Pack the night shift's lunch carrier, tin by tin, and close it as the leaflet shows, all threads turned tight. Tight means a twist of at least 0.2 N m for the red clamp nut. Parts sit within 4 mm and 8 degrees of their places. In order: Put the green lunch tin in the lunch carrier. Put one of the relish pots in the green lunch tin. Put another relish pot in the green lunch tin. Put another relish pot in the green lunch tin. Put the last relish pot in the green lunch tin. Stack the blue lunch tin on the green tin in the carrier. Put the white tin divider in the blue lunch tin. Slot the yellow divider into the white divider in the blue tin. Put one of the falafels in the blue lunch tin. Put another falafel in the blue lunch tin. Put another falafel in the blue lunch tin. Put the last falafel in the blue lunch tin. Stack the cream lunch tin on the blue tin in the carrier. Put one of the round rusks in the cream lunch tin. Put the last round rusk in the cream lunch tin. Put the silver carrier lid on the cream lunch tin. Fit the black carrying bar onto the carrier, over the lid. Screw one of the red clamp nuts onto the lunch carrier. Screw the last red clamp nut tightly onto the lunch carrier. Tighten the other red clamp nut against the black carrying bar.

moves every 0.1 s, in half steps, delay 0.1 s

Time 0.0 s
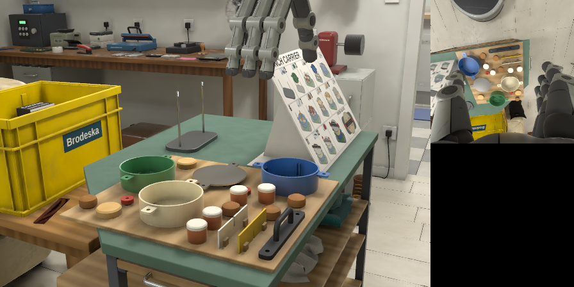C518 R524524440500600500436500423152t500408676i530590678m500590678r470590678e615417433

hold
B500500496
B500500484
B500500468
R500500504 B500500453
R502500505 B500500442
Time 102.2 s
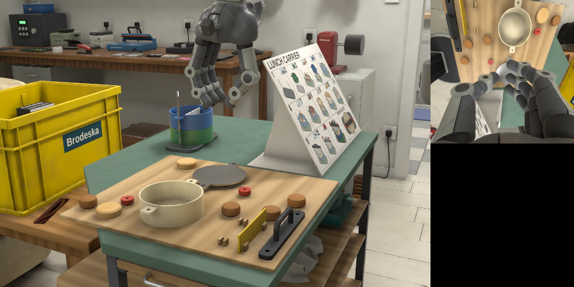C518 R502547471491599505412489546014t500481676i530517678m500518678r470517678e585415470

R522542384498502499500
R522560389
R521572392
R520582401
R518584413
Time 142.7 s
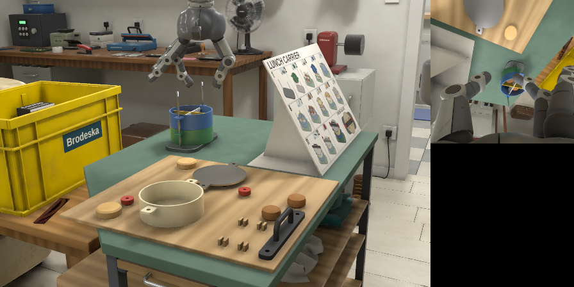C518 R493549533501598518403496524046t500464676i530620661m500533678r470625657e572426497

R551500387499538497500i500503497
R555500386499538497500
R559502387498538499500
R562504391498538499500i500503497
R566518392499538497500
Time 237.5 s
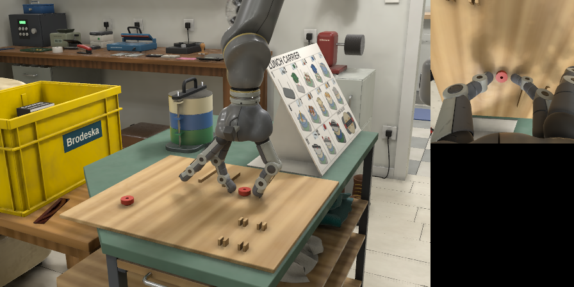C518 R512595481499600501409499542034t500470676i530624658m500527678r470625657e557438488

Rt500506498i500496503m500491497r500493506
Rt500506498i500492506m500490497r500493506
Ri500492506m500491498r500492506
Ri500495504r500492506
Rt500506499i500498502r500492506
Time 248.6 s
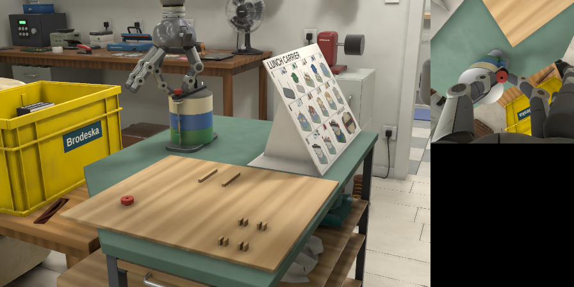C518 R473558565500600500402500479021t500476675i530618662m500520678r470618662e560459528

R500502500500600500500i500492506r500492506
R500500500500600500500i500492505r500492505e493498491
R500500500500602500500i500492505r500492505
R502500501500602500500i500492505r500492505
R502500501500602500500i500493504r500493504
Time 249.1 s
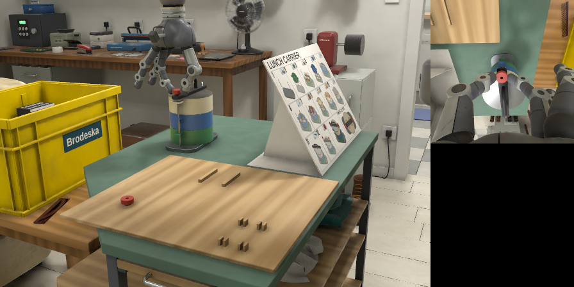C518 R473558565500600500428500569021t500476675i530607669m500520677r470607669e557458524

R500500500500600500500i500493504r500493504
R500500500500562500500t500504499i500498501m500494498r500498501
R500498500500480500500t500501500i500503498m500499500r500503498
R500498500500420500500t500499500i500505497m500501500r500505497
R500498500500400500500t500497500m500502500
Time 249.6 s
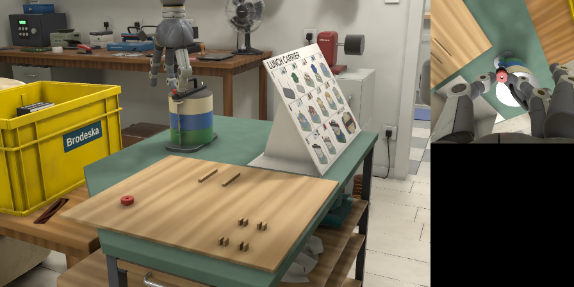C518 R473558565500600499441501581022t500475676i530605671m500521678r470605671e557458523

R498498499500398500500t500496500m500503500
R498500499500398500500
R500500500500398500500
R501500498500398500500t500505500i500518487m500496500r500518487e511506521
R502500501500400500500t500505500
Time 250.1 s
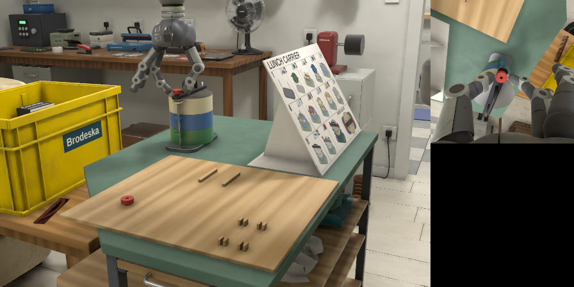C518 R473557564500600500400500495028t500472676i530610668m500523678r470609668e559459527

R500500500500412500500i500515489
R500502500500450500500t500501499m500498499r500506496
R501504498500498500500t500502499i500499502m500493498r500499501
R500504500500552500500t500506498i500494505m500490496r500494505
R500502500500588500500i500493506m500490496r500493506
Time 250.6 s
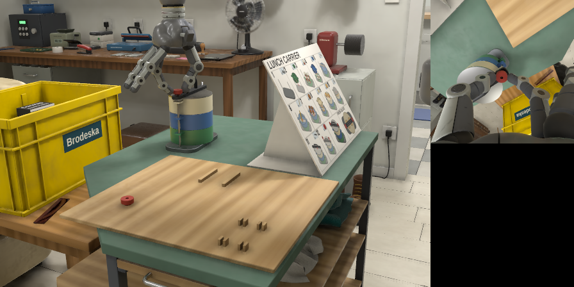C518 R473558564500600500404500472021t500475675i530622659m500520678r470622659e560459528

R500502500500600500500t500507498i500492506m500489496r500492506
R500500500500602500500i500492506m500490497r500492506
R502500501500602500500i500492506r500492506
R502500501500602500500i500492505r500492505
R502500501500600500500i500492505r500492505
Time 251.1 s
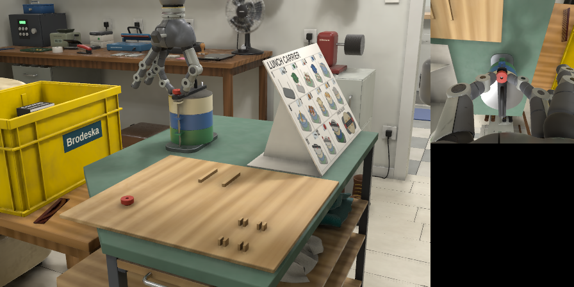C518 R473558565500600500423500564021t500476675i530611668m500520678r470611668e557458524

R502500501499600502500i500492505r500492505
R500500500499594502500i500492505r500492505e497494490
R500500500500558500500i500492505r500492505
R500502500500520500500i500493503m500489496r500492504
hold
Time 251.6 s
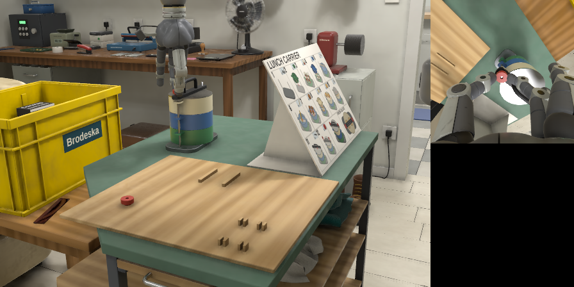C518 R473558565500600500477500597020t500476675i530599675m500520678r470599675e556457521

R500500500
R500500500500492500500t500505499i500498501m500492498
R500500500500456500500t500502499i500501500m500497499r500501500
R500498500500418500500t500499500m500501500
R500498500500402500500t500498500m500502500
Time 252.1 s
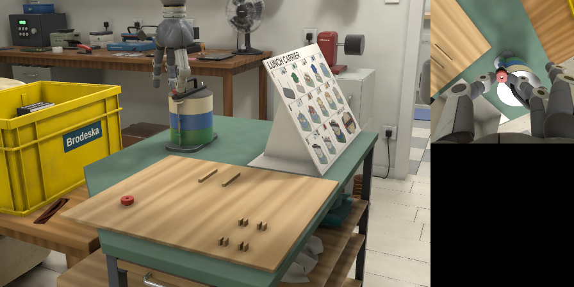C518 R473558565499600499447500585022t500475675i530597675m500521678r470597676e557457523

R498498499500398500500t500496500m500503500
R498498499501398498500
R500500500501398498500
R500500500500398500500t500504500i500527482m500496500r500528481
R500500500500400500500t500504500
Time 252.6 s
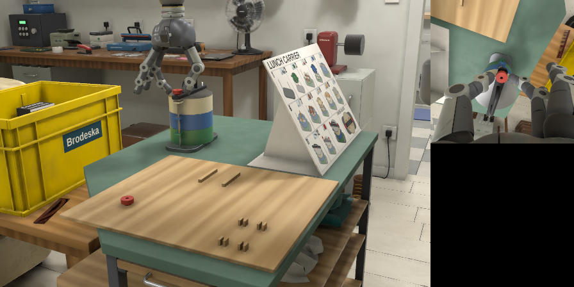C518 R473558565501600499400501503027t500472675i530602673m500523678r470602673e559459527

R501500498500402500500e510506519
R501502498500434500500t500499500m500499499r500508493
Rt500503499i500501499m500495498r500501499
R499504502500532500500t500505498i500496503m500491496r500495504
R499502502500578500500t500507498i500492507m500489496r500493506
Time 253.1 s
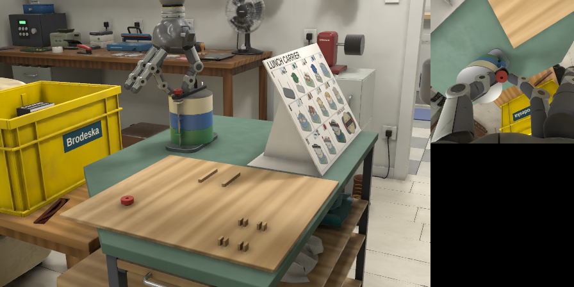C518 R473558564501600500406500466022t500475675i530623659m500520677r470623658e560460529

R500500500500598500500i500492506r500493506
R502500501500602500500i500492506m500490497r500492506
R502500501500602500500i500492506r500492506
R500500500500600500500i500492505r500492506
R500500500500600500500i500492505r500492505
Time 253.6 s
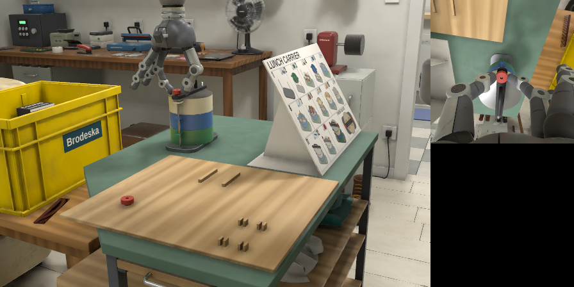C518 R473558565500600499418501557021t500475675i530611668m500520677r470612667e557458524

R502500501500602500500i500492505r500492505
R502500501500600500500i500492504r500496502
R500498500502546501500t500503500i500498501m500495499r500501499
R500498500502464501500t500499500i500504498m500500501r500504498
R500498500500412500500t500498500m500502500r500504498e513504522
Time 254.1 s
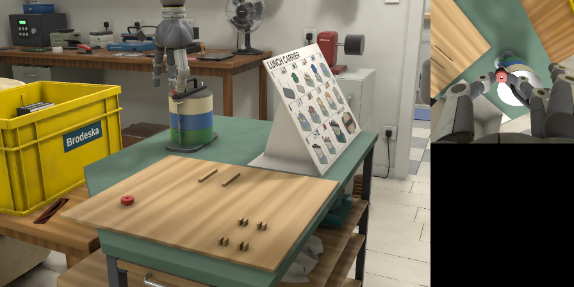C518 R473558565500600500454500589022t500475676i530604672m500520678r470607670e556457522

R500498500498398499500t500497500m500503500
R498498499500398500500m500502499
R499500497500400500500
R501500498500398500500t500501500i500514489m500499500r500511492
R502500501500398500500t500504500i500517487m500497501r500515488
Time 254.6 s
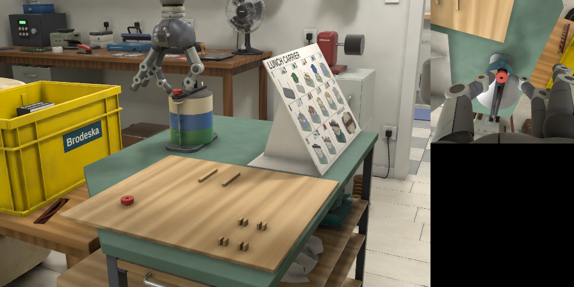C518 R473558565500600500401500511027t500472676i530610669m500523677r470611668e559459527

R500500500500400500500r500514489
R501502498500420500500t500504500m500496500
R500504500500458500500t500501500i500501499m500497499
R500504500500508500500t500503498i500498502m500493497r500499501
R500502500500562500500t500506498i500493506m500489496r500493506
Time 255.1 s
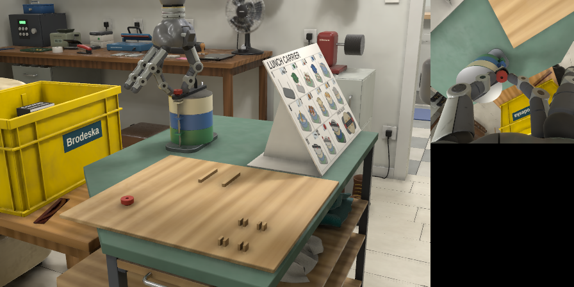C518 R473558565500600500408500460022t500475676i530623658m500520678r470624657e560459529

R500500500500592500500i500493506m500490496
R500500500500600500500t500507498i500492507m500490496r500492507
R500500500500602500500i500492506m500490497r500492506e495500492
R500500500500602500500i500492506r500492506
R502500501500602500500i500494504r500493505
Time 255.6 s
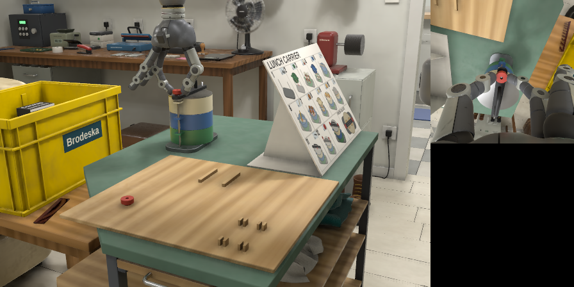C518 R473558565500600500414500551020t500476675i530610669m500519677r470611669e558459525

R502500501500602500500
R500500500499602502500
R500500500499574502500t500504499m500493498
R500498500500496500500t500501500m500498500
R498496499500428500500t500499500m500501500
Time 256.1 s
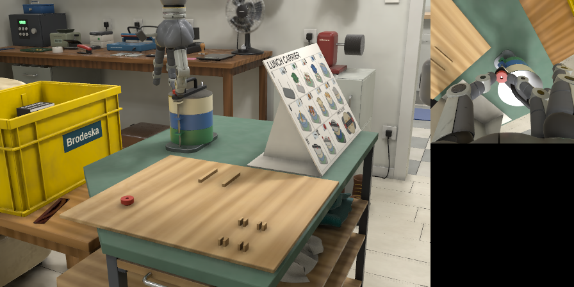C518 R473558565500600500460500591021t500475675i530608670m500520678r470606671e557457522

R500498500500402500500t500498500m500502500
R500498500500398500500t500496500m500504500
R500500500500398500500
R498500499500398500500m500502499
R501500498501398498500t500504500i500517487m500495500r500518486
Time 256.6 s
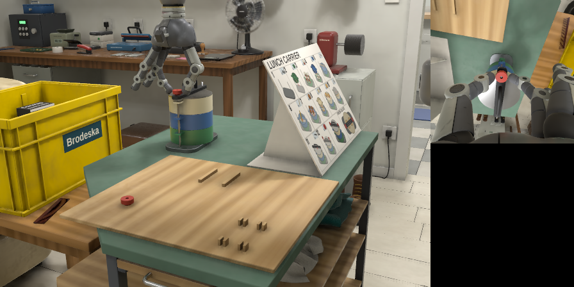C518 R473558565500600499402500519029t500472676i530608670m500524678r470606671e559459526

R501500498501400498500m500495500
R500500500500406500500r500516487
R502502501500442500500t500501500m500499500
R500504500500488500500t500503499i500499500m500495498r500501499
R500504500500542500500t500505498i500495504m500490496r500497503e499502502
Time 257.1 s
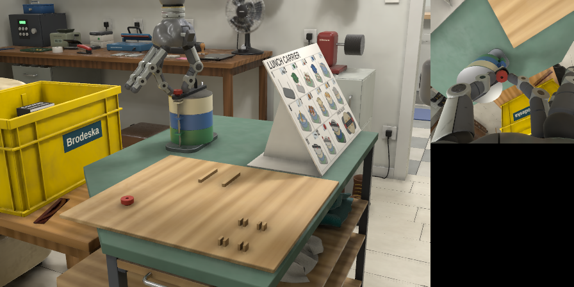C518 R473558564500600500410500457023t500475676i530624658m500521678r470622659e560460528

R500502500500584500500t500506498i500493506m500488496r500493506
R500500500500600500500t500506498i500492506r500491507
R500500500500600500500t500507498i500492506r500491507
R502500501500600500500i500492506r500493505
R502500501500602500500i500492505r500494504
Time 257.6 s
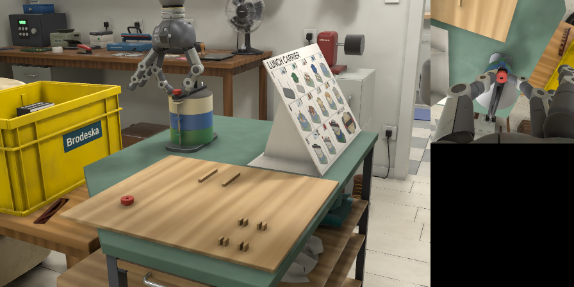C518 R473558565500600500410501543020t500476675i530613666m500519678r470612668e558459525

R500500500500602500500i500492505m500489496
R500500500499602502500i500492505r500496503
R502500501499596502500t500505499i500494504m500490497r500497502
R500498500500530500500t500502499i500499500m500496499r500499500
R498498499500448500500t500499500i500504497m500501500r500502499e506504513
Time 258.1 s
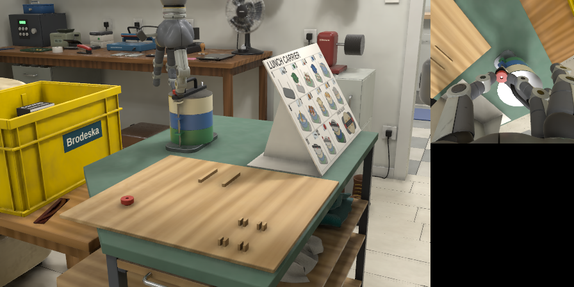C518 R473558565500600499465501594021t500475675i530603672m500520678r470606672e556457522

R500498500500408500500t500498500m500502500r500503498
R500498500500398500500t500497500m500503500
R498498499500398500500t500497500m500503500
R500498500500398500500
R502500501502398501500t500503500i500517488m500496500r500516487
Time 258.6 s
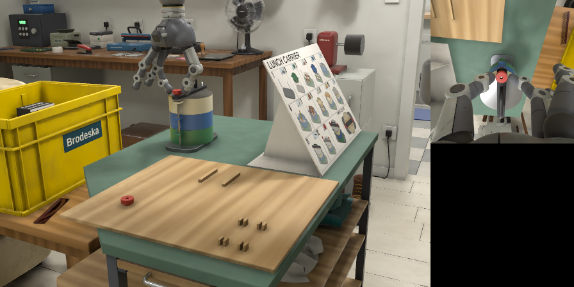C518 R473558565500600499404500526028t500472676i530608669m500524678r470609670e559459526

R500500500502400501500t500504500
R499500497500400500500
R501502498501426498500t500500501m500499499
R500504500500468500500t500503499i500500499m500495498r500501500
R500504500500520500500t500505498i500496503m500490496r500494505e500504504
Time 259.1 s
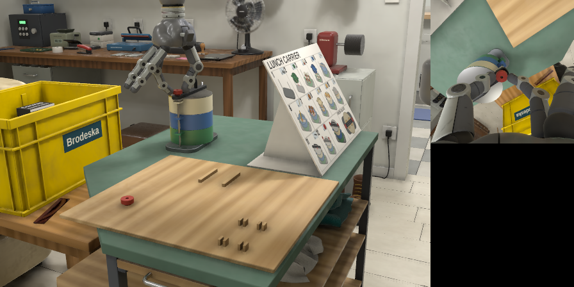C518 R473558564500600500410500456023t500474676i530624658m500520678r470624657e560459528

R500502500500570500500t500507497i500492506m500489496r500493506
R500500500500596500500i500492506r500492506
R500500500500602500500i500492506m500489497r500492506
R502500501500602500500t500506498i500492506r500492506
R502500501500602500500i500492505r500492505
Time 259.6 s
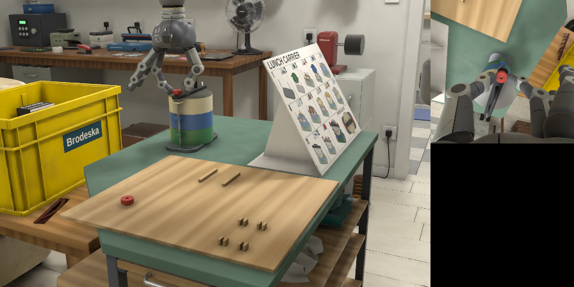C518 R473558565500600500407500537020t500475675i530613666m500519677r470613666e558459526

R502500501500602500500i500492505r500492505
R500500500499600502500i500492505r500492505
R500500500499600502500i500492505r500492505
R501500498500582500500i500492505r500492505
R501500498500540500500i500491504r500492504
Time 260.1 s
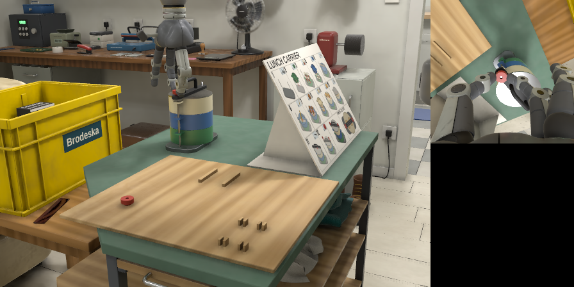C518 R473558565500600500473500596020t500475675i530601673m500519678r470602673e556457521

R501500498500510500500
Re504502508
Ri500499501r500497501
hold
hold
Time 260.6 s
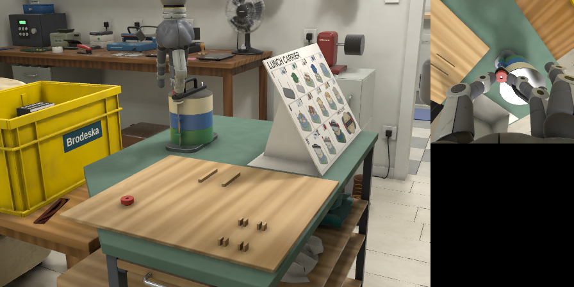C518 R473558565500600500477500597020t500475675i530595676m500519678r470595676e557457522

R498498499500456500500t500504499m500494498r500501500
R498496499500412500500t500501500m500499500
R500498500500398500500t500499500i500500499m500501500
R499498497500400500500t500497500m500503500
R500498500500400500500t500496500m500503500
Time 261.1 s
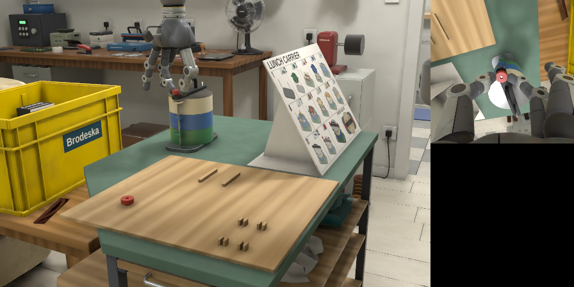C518 R473558565500600500419500558024t500474675i530594676m500522678r470596676e558458525

R500500500500398500500
R500500500501398498500t500504500i500530481m500496500r500529481
R501500498501398498500t500504500
R501500498500402500500m500496500
R502502501500434500500t500499500m500498499
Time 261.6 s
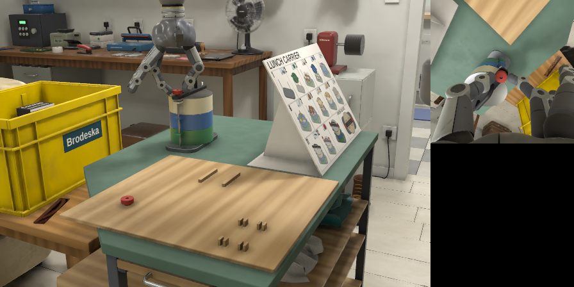C518 R473558564500600500406500466023t500474676i530622659m500521679r470622659e560459528

R499504502500478500500t500503499i500501500m500493497r500501499
R500504500500532500500t500505498i500494505m500488495r500496504
R502502501500578500500t500507498i500493506m500488496r500491507
R501502503500598500500t500507498i500492506r500492507e494500493
R501500503500602500500i500492506r500491507
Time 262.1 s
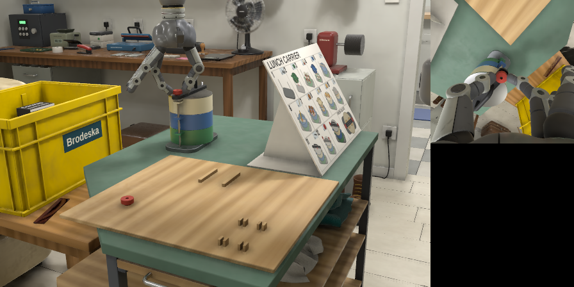C518 R473558564500600500400500502021t500475675i530618663m500519677r470614666e559459527

R501500503500602500500i500492506r500495503
R502500501500600500500i500492505r500496503
R502500501500600500500i500492505
R502500501500602500500i500492505r500501499
R502500501500602500500i500492504
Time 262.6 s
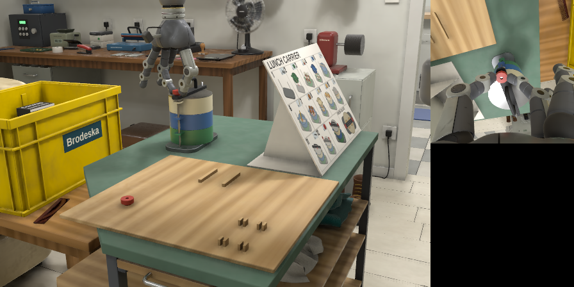C518 R473558565500600500446500584020t500475675i530606670m500519677r470608671e557458523

R502498501499546502500t500503499i500498501m500495498r500499500
R500498500499462502500t500499500i500504497m500501500
R500496500500412500500t500498500m500502500
R500498500501400498500t500497500m500503500
R499498497500398500500t500497500i500502499
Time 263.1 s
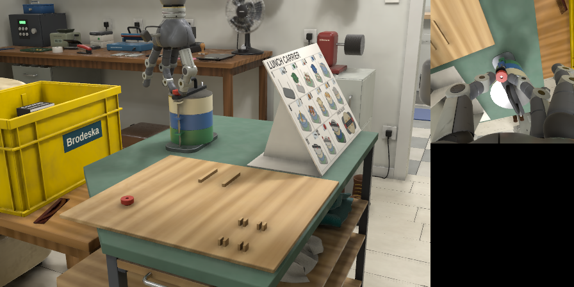C518 R473558565500600500424500565025t500473675i530607669m500522678r470601675e557458524

R501500498500398500500e511506521
R500500500500398500500t500501500i500517488m500499500r500515490
R500500500500400500500t500504500m500496500r500524482
R499500497500400500500
R501500498500418500500t500504500
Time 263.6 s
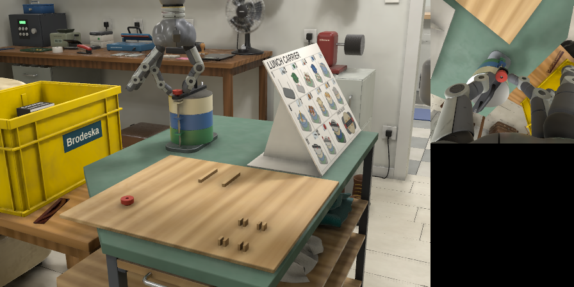C518 R473558564500600500404500473023t500474675i530623658m500521678r470617664e560459528

R500502500500458500500t500499500m500499500
R500504500500510500500t500502499i500499501m500495498r500504496
R500504500501562498500t500504499i500494505m500491497r500500499
R499502502500592500500t500507498i500493506m500489496r500495504
R501500503500600500500i500492506r500494505
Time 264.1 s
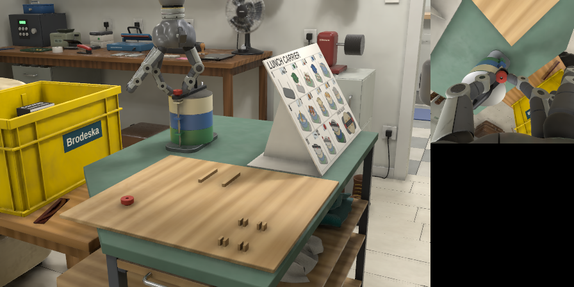C518 R473558564500600500400500494021t500475675i530620661m500519677r470616664e559459527

R501500503500602500500t500507498i500492506r500495504
R502500501500602500500i500492506r500496503e496494492
R502498501500602500500i500492505
R502500501500602500500i500492505r500497502
R502500501500600500500i500492505
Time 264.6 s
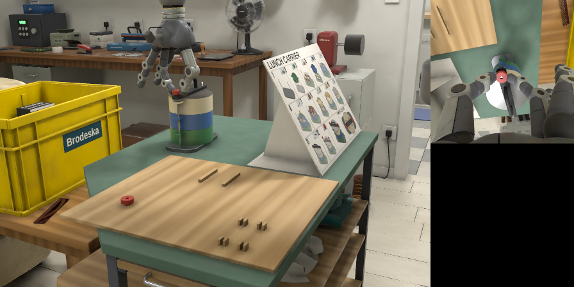C518 R473558565500600499440501580020t500475675i530608670m500519677r470609669e557458524

R502498501500574500500t500504499i500497502m500493498
R500498500500498500500t500501500i500502499m500498500r500501499
R500496500500428500500t500499500i500505497m500501500r500502499
R500496500500402500500t500497500m500502500
R499498497500398500500t500496500m500503500
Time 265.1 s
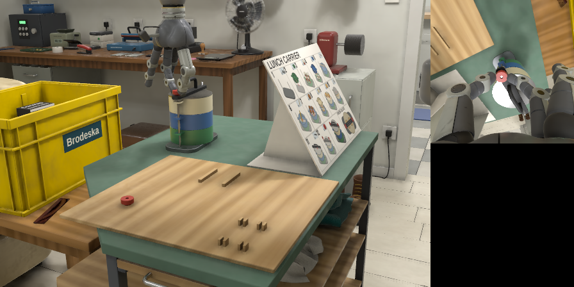C518 R473558565500600499429501571024t500474676i530608669m500521678r470610669e557458524

R499500497500398500500
R501500498500398500500t500499500
R500500500500398500500t500504500i500516488m500496500r500515488
R500500500500398500500
R501500498500406500500e510508519
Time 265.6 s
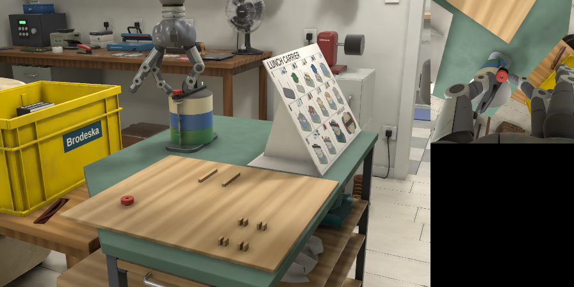C518 R473558565500600500402500480024t500474676i530620661m500521678r470620661e560459528

R502502501500444500500t500500501m500498499
R500504500500488500500t500502499i500499501m500494498r500500499
R500504500500542500500t500505498i500495504m500490496r500495504
R500502500500584500500t500507498i500493506m500488496r500493506
R501500503500598500500t500506498i500493506r500492506
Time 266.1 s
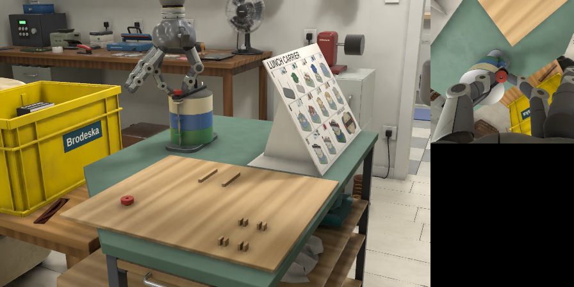C518 R473558565500600500401500487021t500475675i530620661m500519677r470621660e560460528

R502500501500602500500t500507498i500492506r500492506
R502500501500602500500i500492506r500492506
R502500501500602500500t500506498i500492506r500492505
R502500501500602500500i500492505r500492505
R500500500499600502500r500492505
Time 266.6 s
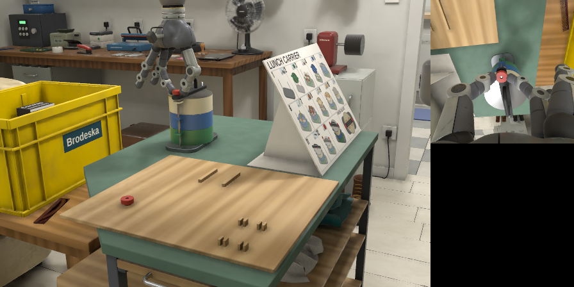C518 R473558565500600500434500575020t500476675i530610669m500519677r470608669e557458523

R500500500499594502500t500505498i500498501m500490497r500494504
R501498498500530500500t500502499i500503498m500496499r500499500
R501498498500450500500t500499500m500501500r500504497e508500514
R500496500500408500500t500498500i500503498m500502500
R500498500500398500500t500497500m500503500
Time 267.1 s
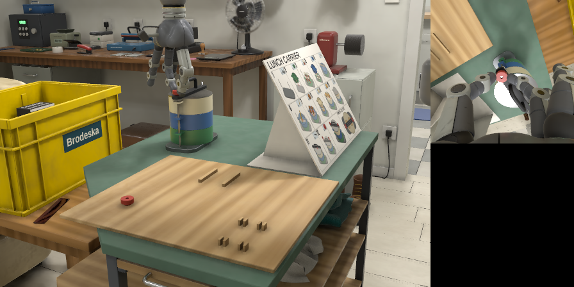C518 R473558565500600499435500576023t500474675i530609669m500521678r470607670e558458524

R499500497500398500500t500497500
R499500497500398500500r500501500
R500500500500398500500t500502500i500515488m500497500r500517488
R500500500500398500500t500504500m500496500
R500500500501400498500
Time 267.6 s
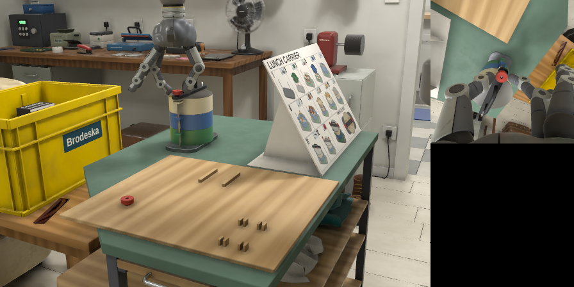C518 R473558564500600499401500488025t500473675i530619661m500521678r470620661e560459528

R500500500501426498500t500499501m500499500
R500504500500468500500t500501500i500501500m500495498r500500499
R500504500500522500500t500504499i500494505m500491497r500496503
R500502500500570500500t500506498i500493506m500488496r500492506e500498496
R500500500500594500500i500489509r500492506
